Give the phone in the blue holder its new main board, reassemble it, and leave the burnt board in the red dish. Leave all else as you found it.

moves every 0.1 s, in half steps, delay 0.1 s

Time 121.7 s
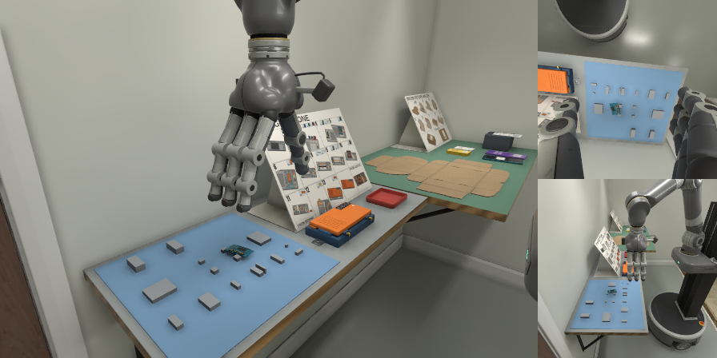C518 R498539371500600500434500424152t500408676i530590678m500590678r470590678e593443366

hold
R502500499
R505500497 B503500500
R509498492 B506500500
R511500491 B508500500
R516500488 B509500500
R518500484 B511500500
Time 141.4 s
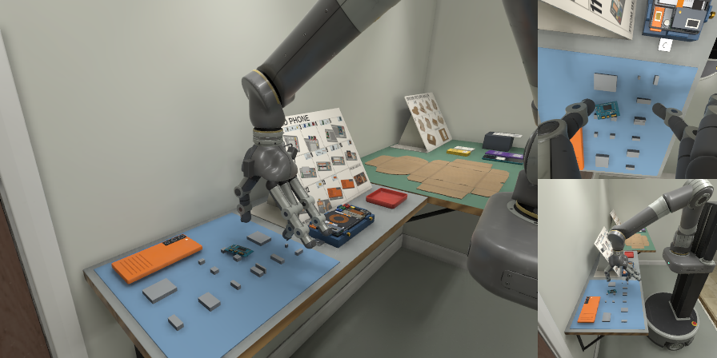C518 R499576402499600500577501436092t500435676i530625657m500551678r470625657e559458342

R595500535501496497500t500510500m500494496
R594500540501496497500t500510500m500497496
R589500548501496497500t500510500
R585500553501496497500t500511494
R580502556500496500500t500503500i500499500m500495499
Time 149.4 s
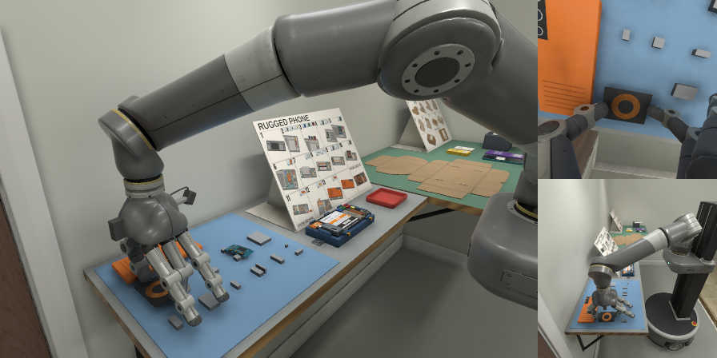C518 R448589368500600500582500442061t500458668i530625657m500542671r470625657e536491334

Rt500498501
R500498500t500498500m500499500
R500496500
R500496500t500499500
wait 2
Rt500501500
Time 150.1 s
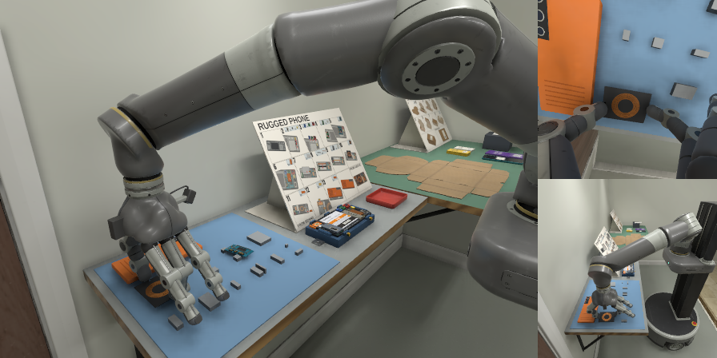C518 R448588368500600500582500442061t500456668i530625657m500541671r470625657e536491334

hold
R500498500
R501490502
R504480502t500502498m500496494
R510466505500502500500t500511491m500488490
R521456511t500512490
R547456525500502500500m500490495e530462484
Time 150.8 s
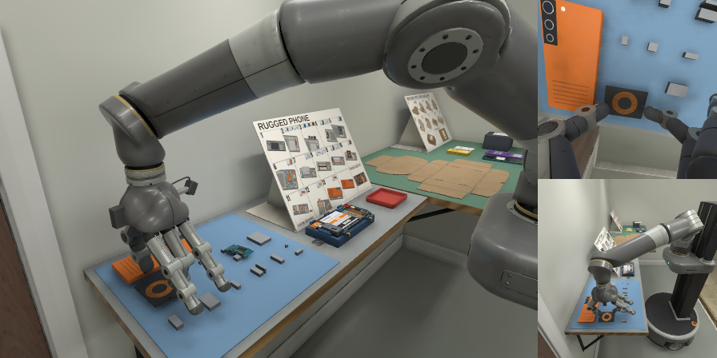C518 R449583369500600500581500442048t500462664i530625657m500533663r470625657e537488334

R569464539500504500500m500493498e538454478
R584478547t500502499m500494499e541448486
R590492549499504498500t500502501m500494500
R593498550501504497500t500503501m500496500
R593498550502504499500t500504501
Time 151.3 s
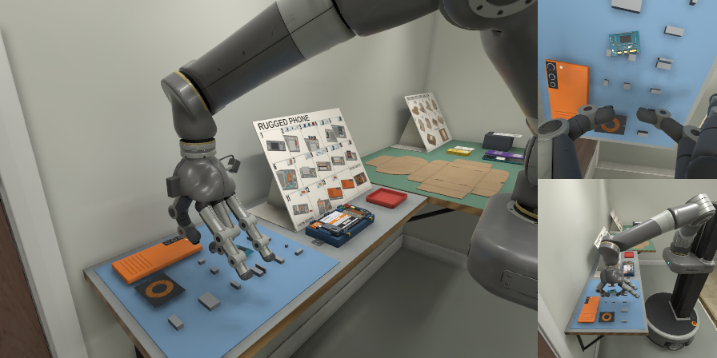C518 R470576380499600499579500439030t500470657i530625657m500523660r470625657e547474331

R593498550501504497500m500498499
R594498552501504497500t500506498i500496504m500492496r500496504
R592500553501504497500t500501500i500499500m500498499r500500501
R594500552501504497500t500505498i500496503m500492497r500496503
R592498553502504499500t500502501i500501499m500504502r500501499
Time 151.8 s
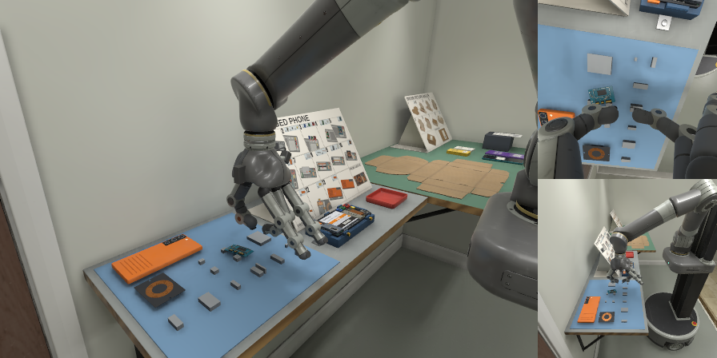C518 R498576396499600500577500436019t500475657i530621661m500517658r470623659e560460335

R590498552502504499500i500505496r500503497
R591500554501504497500i500508493r500503497
R588500558501504497500i500504496r500505496
R587500559r500505496
R588500561499504498500r500503497
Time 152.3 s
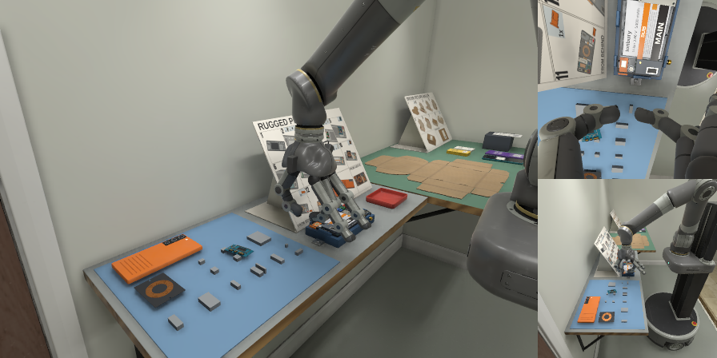C518 R521576409499600500575501434021t500477658i530625657m500521660r470621660e567453340

R586502562r500502498
R584502563502504499500r500501499e516480544
R582504562502506499500e512484545
R577510558e504492545
R563520548
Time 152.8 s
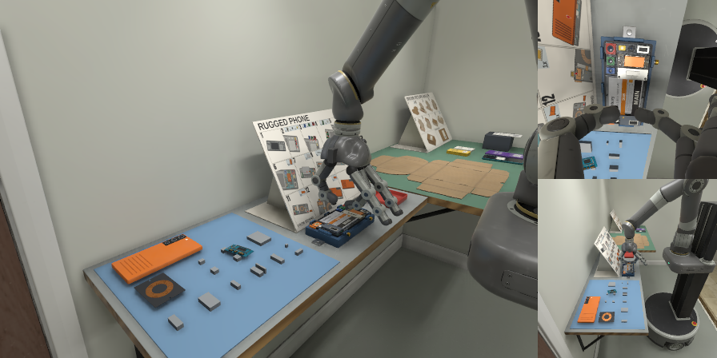C518 R546577428499600499572500431021t500477658i530625657m500521660r470624657e572446356

R546528535502502499500
R524528520
R509522506502502499500
R503512501
hold
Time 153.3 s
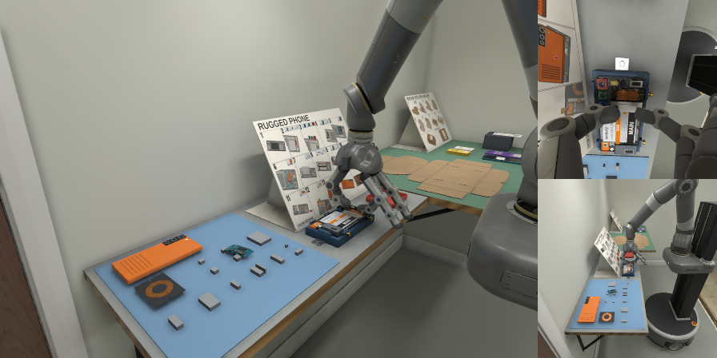C518 R553583433500600500572500430021t500477658i530625657m500521660r470624657e568448361

R500500500
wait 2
R500504500
R498508501
R498510501
R500510500
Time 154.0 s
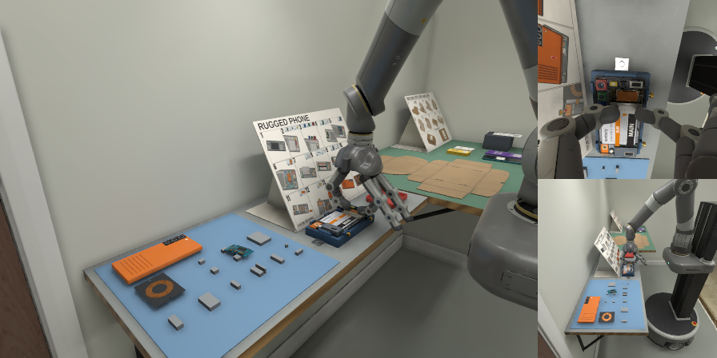C518 R552585433500600500571500430021t500477658i530625657m500521660r470624657e567449362

R499508498
R500504500
hold
hold
R500502500t500505500m500495500
hold
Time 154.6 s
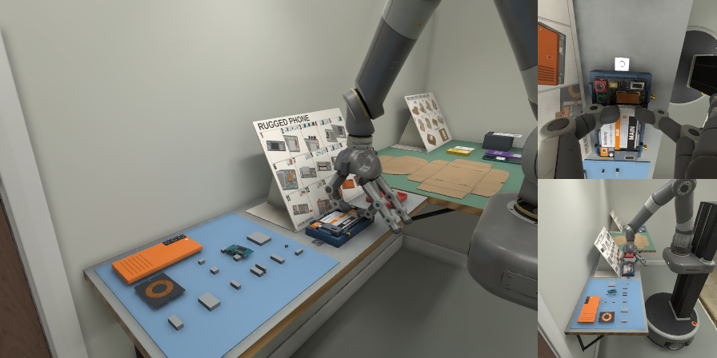C518 R552586433500600500571500430021t500477658i530625657m500521660r470624657e566449362

hold
Rt500499500m500499500
Rt500503498i500497502m500494497r500498502
Rt500506496i500493506m500489494r500493506
Rt500509495i500493506m500485492
Ri500492506r500492506
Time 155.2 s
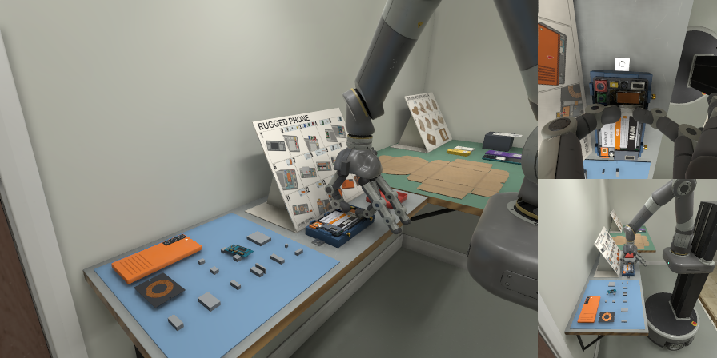C518 R552586433500600500571500430016t500478658i530622659m500518660r470623659e566449362

Rt500510495i500492506r500492506
Ri500492506r500492506
Ri500492505r500492505
Ri500492505m500484492r500492505
Ri500492505r500492505
